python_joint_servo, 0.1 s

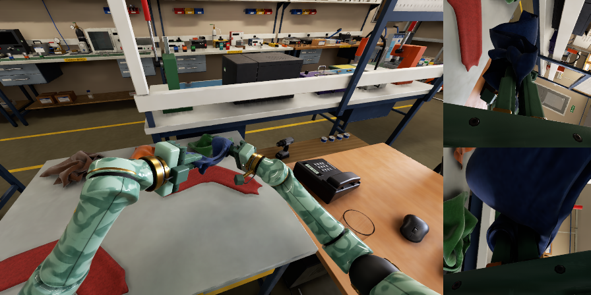R joints 39 19 -30 90 -107 24 18, 652 -58 958, 71 70 2, -25 22 94, 4. L joints 41 17 -33 129 54 -90 130, 522 26 1016, 69 -59 -42, 31 -28 91, 6. Torso joints 274. Base. Head -6 38. Camera 179 -9 1321, 78 -8 -61, -10 -99 0
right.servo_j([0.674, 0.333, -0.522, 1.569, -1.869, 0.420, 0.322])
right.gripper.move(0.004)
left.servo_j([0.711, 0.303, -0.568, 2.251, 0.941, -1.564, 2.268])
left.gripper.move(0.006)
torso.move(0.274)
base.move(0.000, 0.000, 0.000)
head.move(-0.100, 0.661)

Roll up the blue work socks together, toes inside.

right.servo_j([0.751, 0.439, -0.689, 1.568, -1.762, 0.265, 0.427])
left.servo_j([0.710, 0.303, -0.568, 2.250, 0.940, -1.562, 2.266])
left.gripper.move(0.004)
head.move(-0.099, 0.664)
